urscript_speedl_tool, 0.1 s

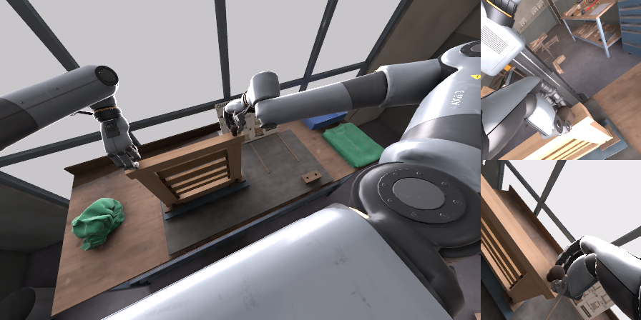R -22 430 453, -1 100 0, -70 -1 71, 23, tips 16 24 123, 25 66 125, 6 61 124, -14 43 56. L -357 429 297, 0 100 0, -41 0 91, 26, tips 17 -22 124, 25 -67 125, 6 -63 124, -13 -41 62. Base. Head -24 55. Camera 871, 0 82 57, 100 0 0

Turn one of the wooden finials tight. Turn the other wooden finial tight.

speedl(in_tool([0.000, 0.000, 0.000, 0.00, 0.00, 0.00]), a=5) # right
rq_move(186) # right
set_thumb([-0.002, -0.010, 0.001]) # right
set_index([0.001, 0.019, 0.002]) # right
set_middle([0.000, 0.019, 0.003]) # right
set_ring([0.000, 0.000, 0.000]) # right
speedl(in_tool([0.000, 0.000, 0.000, 0.00, 0.00, 0.00]), a=5) # left
rq_move(177) # left
set_thumb([0.001, 0.010, 0.001]) # left
set_index([0.000, -0.010, 0.001]) # left
set_middle([0.000, -0.022, 0.003]) # left
set_ring([0.000, 0.000, 0.000]) # left
set_base([0.000, 0.000, 0.00])
set_head([0.00, 0.00])
